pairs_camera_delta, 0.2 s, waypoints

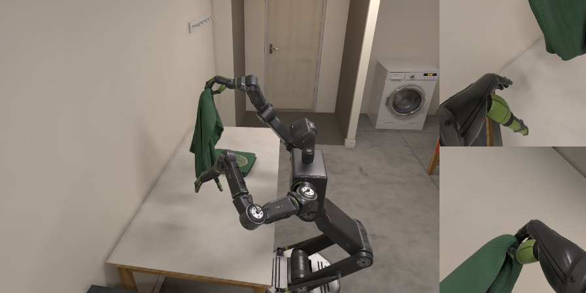R -57 -275 1524, -73 57 38, -67 -71 -22, 4, tips 16 42 122, 15 63 126, 3 59 125, -13 53 122, -27 55 109. L -52 213 1507, 6 87 49, 98 4 -19, 96, tips 15 12 123, 21 -106 124, 4 -106 125, -13 -107 122, -28 -104 102. Base. Camera 1201, -6 -87 -49

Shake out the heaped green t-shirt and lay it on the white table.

R: position x=-1 y=+1 z=-1 rotation rx=-0.1 ry=+0.4 rz=-0.2 grip=-4 thumb thumb_x=+3 thumb_y=+29 thumb_z=-16 index index_x=+4 index_y=-24 index_z=-10 middle middle_x=+1 middle_y=-11 middle_z=-5 ring ring_x=+1 ring_y=+1 ring_z=+0 little little_x=+0 little_y=+1 little_z=+0 | L: position x=-1 y=+1 z=-1 rotation rx=+0.0 ry=+0.0 rz=+0.0 | base forward=+0 left=+0 turn_left=+0.0
